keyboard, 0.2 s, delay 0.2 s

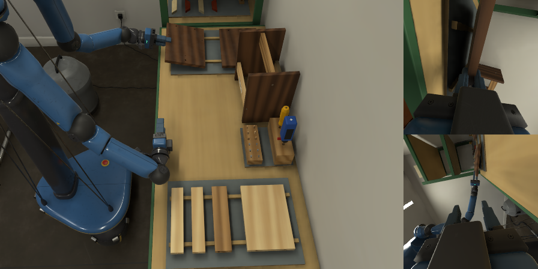R -161 1147 889, -4 0 100, 0 100 0, 50. L -167 1207 1476, 97 22 2, 22 -97 0, 16. Base. Camera 1278, 0 80 59, 100 0 0

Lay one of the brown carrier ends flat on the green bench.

L> d2 r13 s15 k1 e4 l1 x16
